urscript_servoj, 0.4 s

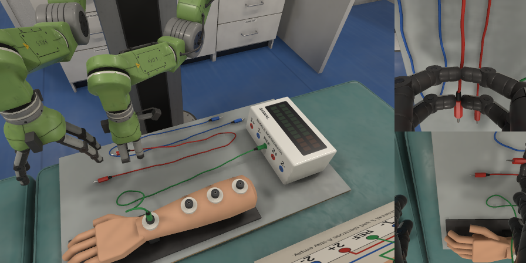R joints 16 -29 86 57 116 153 10, 441 -299 160, 0 0 -100, 0 100 0, 126, tips 18 -74 147, 18 74 147, -18 74 147, -18 -74 147. L joints -49 15 17 77 54 -140 -81, 388 -154 54, 0 0 -100, 100 -7 0, 0, tips 19 6 131, 18 -6 130, -18 -12 129, -18 9 129. Torso joints 637. Base. Camera 827 -140 612, -60 24 -76, 37 93 0
servoj([0.2716, -0.4988, 1.5054, 0.9959, 2.0161, 2.6723, 0.1743]) # right
rq_move(0) # right
set_thumb([0.018, -0.074, 0.147]) # right
set_index([0.018, 0.074, 0.147]) # right
set_middle([-0.018, 0.074, 0.147]) # right
set_ring([-0.018, -0.074, 0.147]) # right
servoj([-0.8507, 0.2664, 0.2956, 1.3445, 0.9411, -2.4414, -1.4217]) # left
rq_move(255) # left
set_thumb([0.019, 0.006, 0.131]) # left
set_index([0.018, -0.006, 0.130]) # left
set_middle([-0.018, -0.012, 0.129]) # left
set_ring([-0.018, 0.009, 0.129]) # left
set_torso([0.637])
set_base([0.000, 0.000, 0.0000])

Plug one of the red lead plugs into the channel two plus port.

servoj([-0.8510, 0.2380, 0.3688, 1.3083, 0.9530, -2.4592, -1.0666]) # left
set_thumb([0.018, -0.014, 0.114]) # left
set_index([0.018, 0.023, 0.106]) # left
set_middle([-0.018, 0.015, 0.109]) # left
set_ring([-0.018, -0.018, 0.108]) # left
set_base([0.000, 0.000, 0.0001])
